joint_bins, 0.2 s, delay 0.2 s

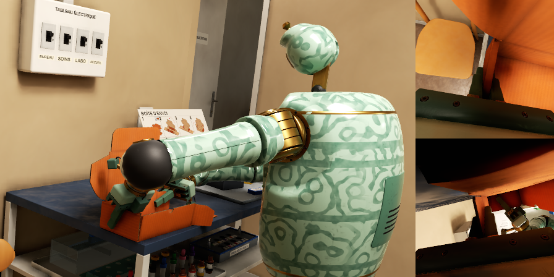R joints 59 22 -72 86 -79 40 -73, 487 92 916, 3 94 -33, -100 4 1, 2. L joints 67 74 -78 131 68 -79 85, 447 305 908, 49 -1 -87, -4 -100 -1, 9. Torso joints 314. Base. Camera -373 1201 1317, 53 -84 -14, -83 -55 12

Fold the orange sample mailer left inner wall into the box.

128 128 128 128 128 128 128 0 125 129 128 130 118 132 131 18 128 128 128 128
